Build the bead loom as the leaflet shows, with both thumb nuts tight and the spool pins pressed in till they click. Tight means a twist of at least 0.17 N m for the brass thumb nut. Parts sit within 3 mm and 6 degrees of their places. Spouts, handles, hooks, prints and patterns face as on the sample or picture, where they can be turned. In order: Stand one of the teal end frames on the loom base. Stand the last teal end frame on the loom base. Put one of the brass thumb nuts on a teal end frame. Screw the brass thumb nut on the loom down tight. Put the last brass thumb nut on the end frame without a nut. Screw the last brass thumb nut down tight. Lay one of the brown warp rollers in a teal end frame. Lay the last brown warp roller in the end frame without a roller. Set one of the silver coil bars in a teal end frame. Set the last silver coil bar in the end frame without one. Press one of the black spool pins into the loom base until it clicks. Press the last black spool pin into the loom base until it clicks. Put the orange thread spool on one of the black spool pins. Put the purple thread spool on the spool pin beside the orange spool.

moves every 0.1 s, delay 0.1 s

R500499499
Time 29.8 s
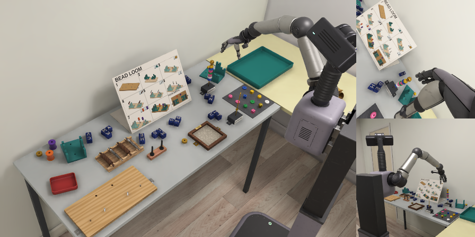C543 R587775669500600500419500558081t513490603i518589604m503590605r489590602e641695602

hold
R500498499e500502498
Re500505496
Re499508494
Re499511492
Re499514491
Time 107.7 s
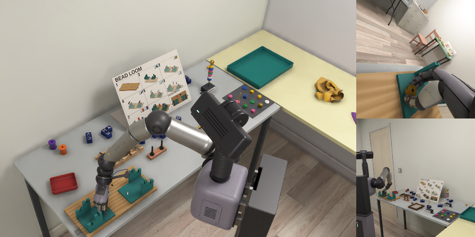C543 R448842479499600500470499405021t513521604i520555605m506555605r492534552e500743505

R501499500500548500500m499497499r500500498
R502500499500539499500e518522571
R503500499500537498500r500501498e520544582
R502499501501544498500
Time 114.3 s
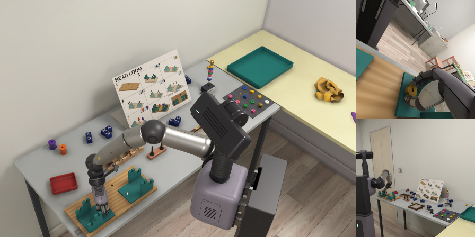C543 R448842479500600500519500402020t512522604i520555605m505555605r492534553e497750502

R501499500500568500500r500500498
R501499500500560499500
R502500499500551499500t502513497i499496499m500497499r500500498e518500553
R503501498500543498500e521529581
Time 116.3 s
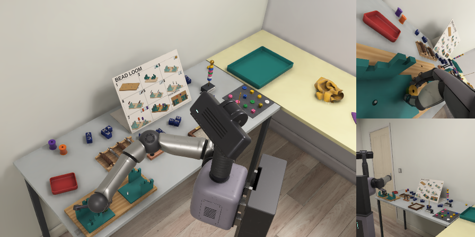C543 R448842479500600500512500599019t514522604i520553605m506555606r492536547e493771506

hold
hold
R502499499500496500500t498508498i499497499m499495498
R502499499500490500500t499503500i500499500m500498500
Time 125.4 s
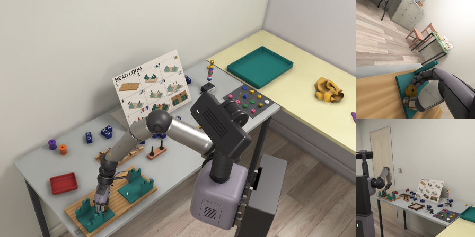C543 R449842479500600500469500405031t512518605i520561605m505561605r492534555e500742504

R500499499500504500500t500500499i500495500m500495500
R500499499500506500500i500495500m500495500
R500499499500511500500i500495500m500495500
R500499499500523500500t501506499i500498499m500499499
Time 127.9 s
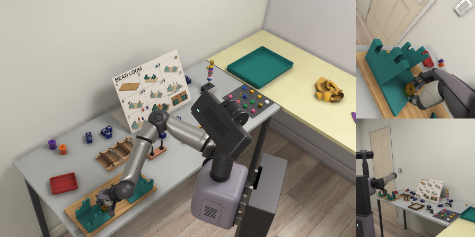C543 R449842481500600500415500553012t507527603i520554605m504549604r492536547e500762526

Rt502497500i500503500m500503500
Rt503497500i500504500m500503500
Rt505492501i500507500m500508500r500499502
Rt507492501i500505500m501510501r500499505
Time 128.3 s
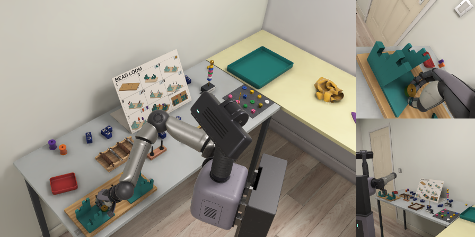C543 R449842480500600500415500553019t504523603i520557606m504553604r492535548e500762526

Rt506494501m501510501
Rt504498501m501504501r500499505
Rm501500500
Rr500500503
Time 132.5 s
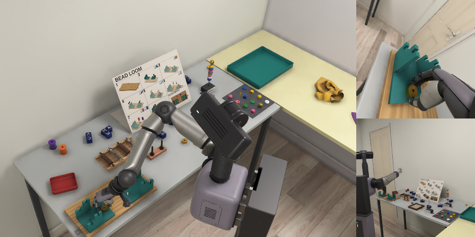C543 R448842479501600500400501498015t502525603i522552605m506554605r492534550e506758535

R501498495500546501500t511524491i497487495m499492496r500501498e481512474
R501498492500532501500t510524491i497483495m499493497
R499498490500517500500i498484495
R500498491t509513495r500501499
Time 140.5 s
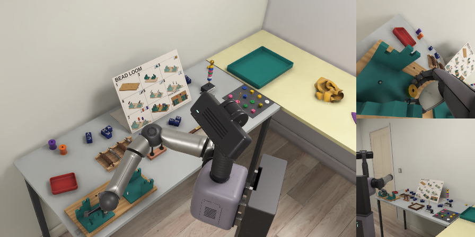C543 R448842479500600500472500596035t510515604i520563605m504562605r491534551e495768513

Rr500500504
Rt501501500m500499500
hold
hold
R500489500500499500500t500497500i500503500m500503500
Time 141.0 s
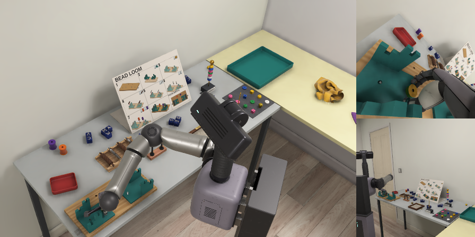C543 R448842479500600500472500596034t512516605i520563605m505563605r492534555e495768513

R500476500500496500500e504488508
R501458500500490500500m500503500e507475512
R502445502500483500500e512467519
R506443509500478500500e518463527
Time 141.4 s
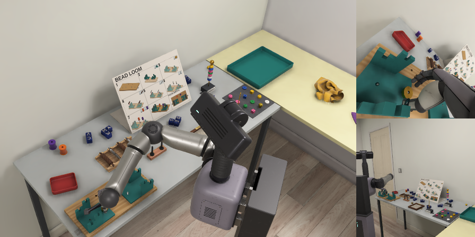C543 R448838479500600500470500595038t512514605i520565605m505565605r492534555e496765515

R510450518500476500500e525467537
R517465533500475500500e534474548
R523479546500475500500e544482558
R528490556501475500500e554489563
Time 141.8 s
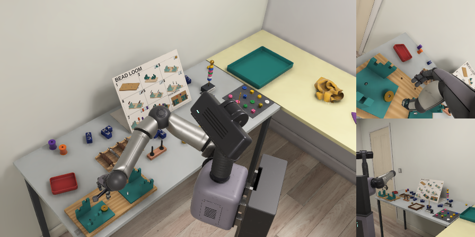C543 R450821483500600500448500586040t512513605i520566605m505566605r492534555e502754526

R532496560500475500500e563497563
R533499562500475500500e572503560
R534500562500475500500e580509555
R534499562500475500500e586515547
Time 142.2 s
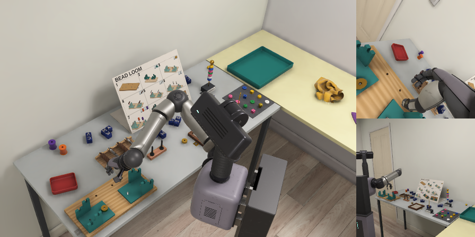C543 R459817504500600500424500565040t512513605i520566605m505566605r492534555e521752548

R535500560500474500500e591522538
R537500559501474500500e595527528
R539500557501475500500e594534517
R542499554501475500500
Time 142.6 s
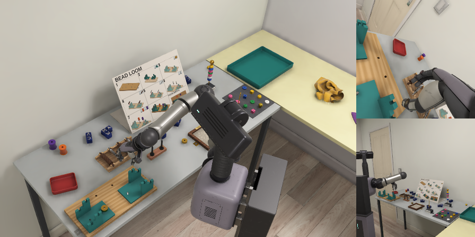C543 R470817525500600499408500540040t512513605i520566605m505566605r492534555e549757563

R544499552500475500500
R547500550500474500500
R550500548500474500500
R553500546501474500500
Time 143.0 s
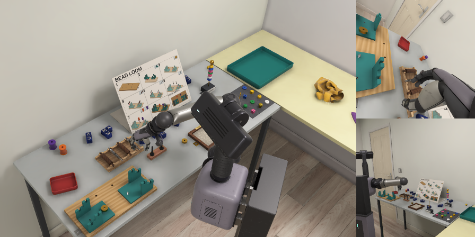C543 R483817543500600499401500513040t512513605i520566605m505566605r492534555e577770564

R555500544501474500500
R556499542501474501500
R557500541501474500500
R557500541500474500500
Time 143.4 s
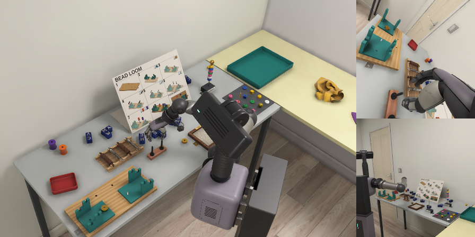C543 R500817558500600499401500485040t512513605i520566605m505566605r492534555e595784557

R557501540500474500500
R554504538500474500500
R549510535501474500500
R542518530501474499500
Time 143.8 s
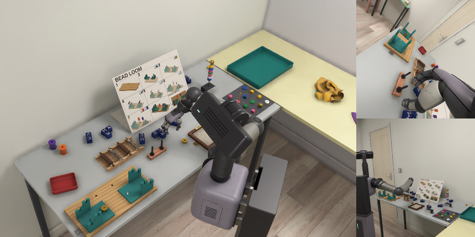C543 R518818572499600499409499458040t512513605i520566605m505566605r492534555e602789551

R534527525501474499500
R526538519501474499500
R518545513501475500500
R511544508501479500500
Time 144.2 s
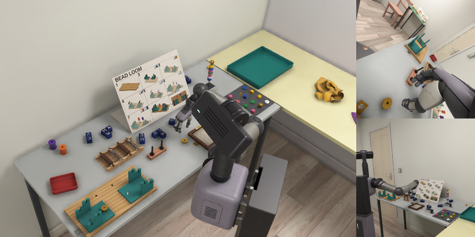C543 R530826582500600499425499434040t512513605i520566605m505566605r492534555e601789552

R505538503501484500500
R502524501501490499500
hold
R500504500
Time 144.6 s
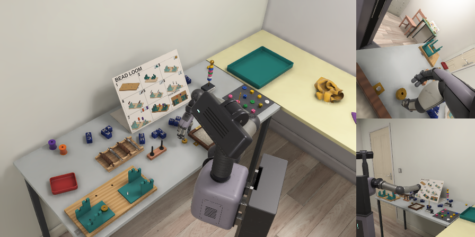C543 R533839584500600500440500420040t512513605i520566605m505566605r492534555e597787555

R500501499500499500500
hold
hold
R499499499
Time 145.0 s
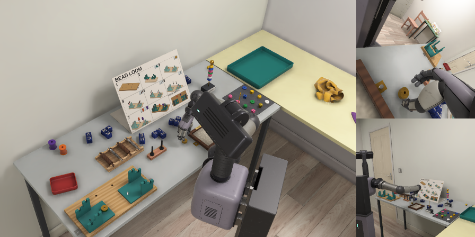C543 R533840584500600500442500418040t512513605i520566605m505566605r492534555e597786555

hold
hold
R497499499
hold
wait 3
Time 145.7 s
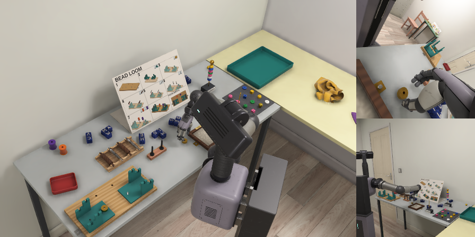C543 R532840584500600500442500418040t512513605i520566605m505566605r492534555e597786556

R500508499t501504500i499498500m500498500
R500516499t501513498i499494499m500494499r500500499
R501522498t501506499i499497499m500497499r500499500e498505500
R500521499t500498500i500499500m500499500r500500501e498504500
R500515499i500502501r500500501e498504500
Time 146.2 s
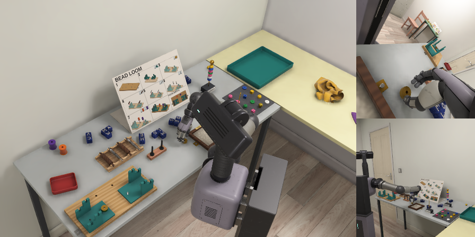C543 R532844584500600500442500418027t513522604i519561605m505562605r492534555e596786556

Re499501500
hold
R500500499
hold
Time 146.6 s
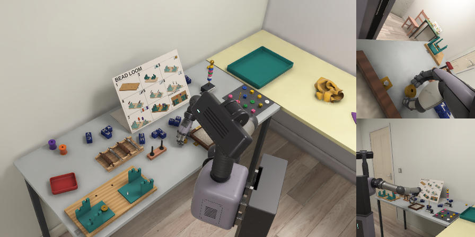C543 R533848584500600500442500418035t513516604i520564606m505563605r492534556e596787556

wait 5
R500499499500501500500t500505500i500494500m500495500
hold
Rt500505500i500494500m500495500
Rt500504500i500494500m500495500
Rt500504500i500494500m500495500
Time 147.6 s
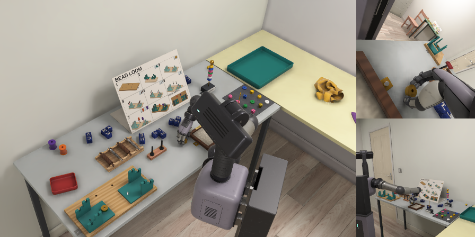C543 R533848584500600500441500419025t513520604i520558606m505558605r492534556e596788556

Rt500499500i500499500m500495500
Rt500504499i500498499m500499499r500500499
R500498500t501509498i500496499m500499499r500500498
R500490500500498500500t501514496i499494498m500497498r500500497
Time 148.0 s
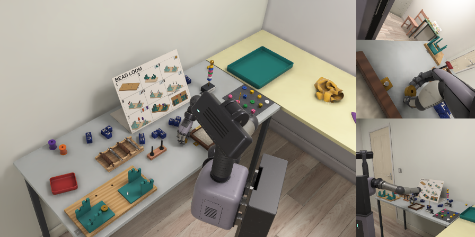C543 R533848584500600500441500419023t513519605i520555606m505555606r492534556e596788556

R500478499500495500500t501512497
R499461499500489500500t501512497i499493498m500494498r500500498
R499447498500484500500r500500498
R495438497500480500500r500500498
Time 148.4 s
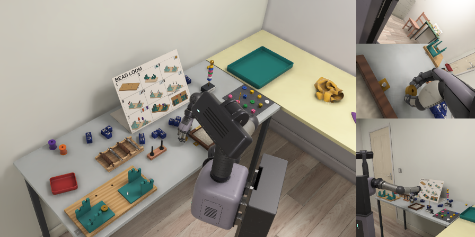C543 R533844584500600500444500417020t513522604i520555605m505556605r492534553e596787556

R490437494500478500500r500500498
R480445489500477500500
R469457483500477499500r500500498
R456472476500477499500
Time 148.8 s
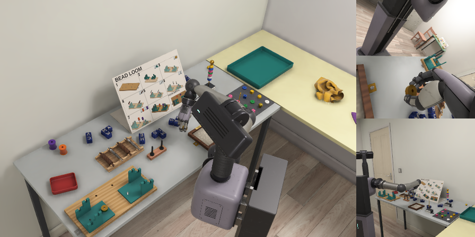C543 R530823583499600500466500406020t513522604i520554605m505556605r492534550e591782559

R447484471500477500500
R441493468500478500500r500501498
R440497466500479500500
R440499464500479500500
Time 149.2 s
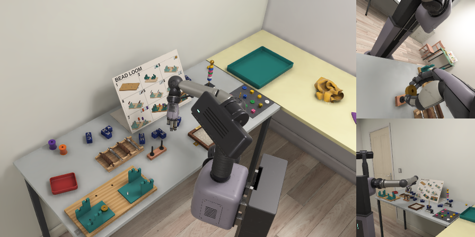C543 R515816574500600500492500400020t513522604i520554605m505556605r492534549e579771564

R442500460500479500500
R445500456500478501500r500501499
R449500452500478501500
R454500448500477501500
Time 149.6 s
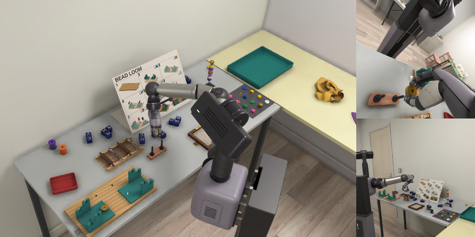C543 R496815561501600500516500401020t513522604i520554605m505556605r492535547e559761565

R458500444500477500500
R464499440500478500500e453493487
R469499437499478500500
R475499434499478500500
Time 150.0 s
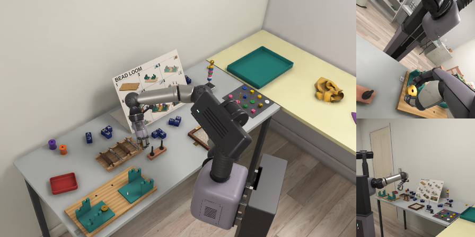C543 R483816543500600501541500409020t513522604i520554605m505556605r492536547e541756560

R478500433500478501500
R480501433500479501500
R482505434500478501500
R484513440500478500500
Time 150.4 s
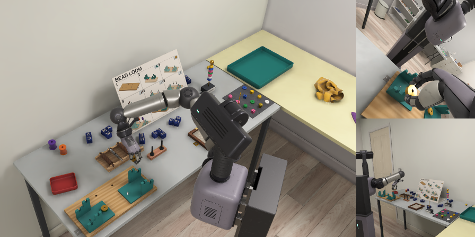C543 R476816525500600500560500420020t513522604i520554605m505556605r492536547e528754553

R486523448500477500500
R489536460499477500500
R493545471499477500500
R496545483500481500500
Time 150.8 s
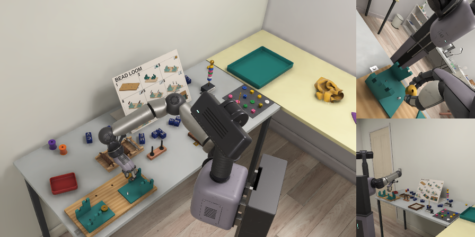C543 R471822504500600500580500440020t513522604i520554605m505556605r492536547e514756543

R499538491500486501500
R500524496500492501500
hold
hold
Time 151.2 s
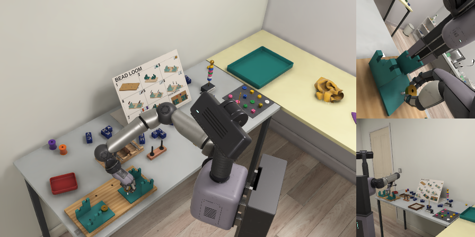C543 R470836500500600500590500455020t513522604i520554605m505556605r492536547e507762538

hold
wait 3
R501499500
hold
hold
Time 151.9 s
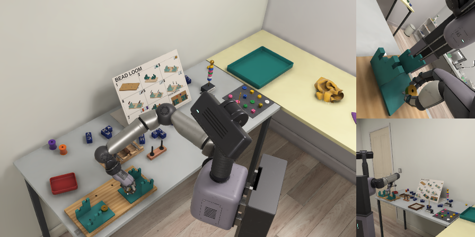C543 R470837500500600500590500456020t513522604i520554605m505556605r492536547e507763538

hold
R502503499e499506501
R502507499
R502509499
R501508499
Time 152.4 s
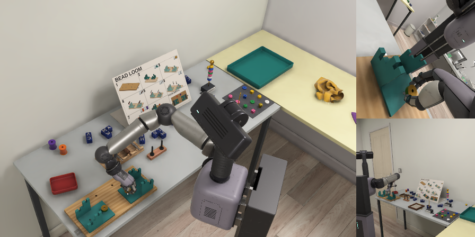C543 R470837500500600500590500456020t513522604i520554605m505556605r492536547e507764538

R501506499
hold
hold
hold
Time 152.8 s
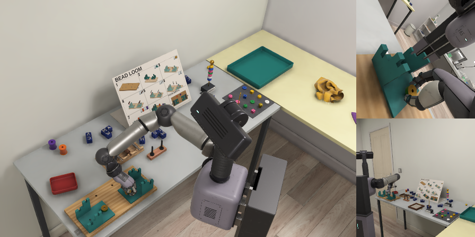C543 R471840500500600500590500456020t513522604i520554605m505556605r492536547e507765538

hold
Re498495497
Re496488493
Re495483490
Re494480487
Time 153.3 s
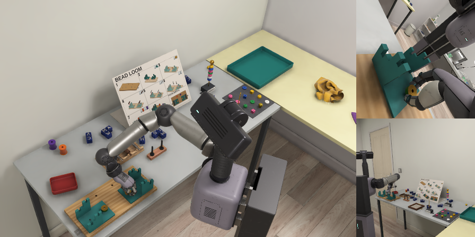C543 R471840500500600500590500456020t513522604i520554605m505556605r492536547e507764537

Re494482487
R500501499
R500503499
R501503499
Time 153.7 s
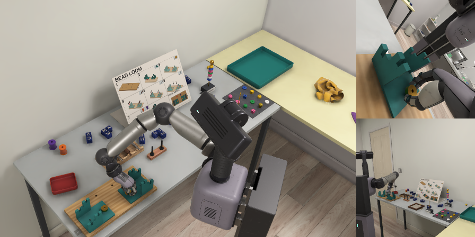C543 R471840500500600500590500456020t513522604i520554605m505556605r492536547e505758533

R501503499500509500500
R501501499500529500500
R501501499500549500500
R501501499500563500500
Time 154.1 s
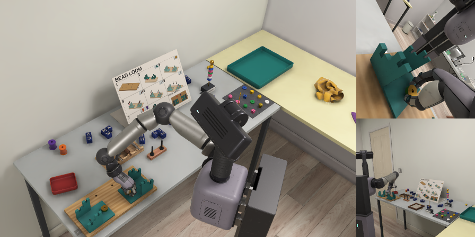C543 R471841500500600500585500448020t513522604i520554605m505555605r492536547e506758534

R500501499500568500500
R500501500500570499500
R500500500500570499500
R500500500499570500500
